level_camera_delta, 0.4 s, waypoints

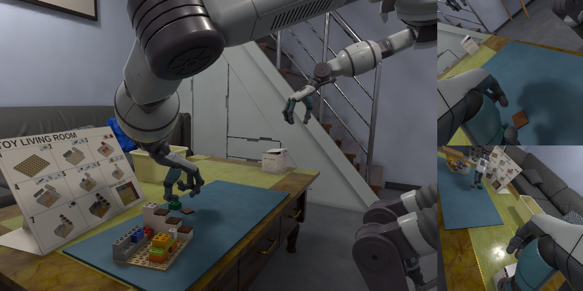R 378 93 1341, 0 100 0, -98 0 -20, 50, tips 22 23 153, 30 93 155, 6 93 154. L -108 318 870, 0 100 0, -73 0 -68, 26, tips 24 -26 133, 25 -90 135, 9 -55 93. Camera 369, 0 16 99, 100 -1 0

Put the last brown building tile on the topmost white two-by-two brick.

R500500500500500500499t500500500i500500500m500500500 L511538500500500500501t500500500i500500500m500500500
